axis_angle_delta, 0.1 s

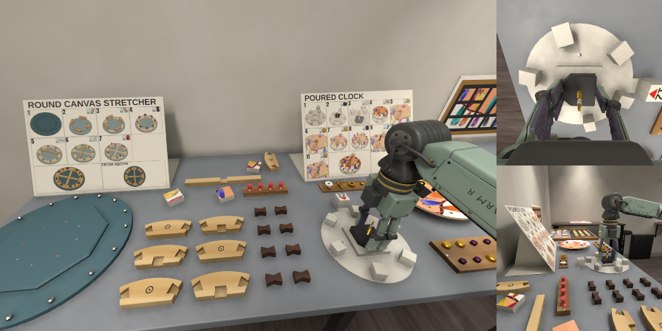R 561 -299 909, 1 0 -100, 100 8 1, 55. Base. Camera 245 -2 1317, 83 -2 -55, -2 -100 0

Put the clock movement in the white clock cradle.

position: 0.0 0.0 -0.3; rotation: -0.15 0.96 -0.24 0.1; gripper: 4.6
base: 0.0 0.0 0.0
